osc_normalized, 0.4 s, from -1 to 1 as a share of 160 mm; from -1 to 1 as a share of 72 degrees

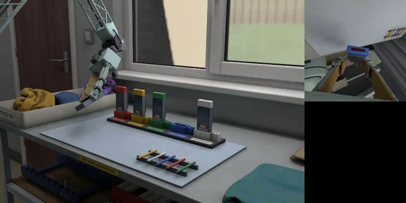R 412 -355 166, -74 -34 -59, 4 -88 47, 57. Base. Camera -414 -1410 439, 74 64 -22, 65 -76 0

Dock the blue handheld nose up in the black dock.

[0.355, -0.438, 0.108, -0.319, -0.241, -0.362, 0.50, 0.000, 0.000, 0.000]
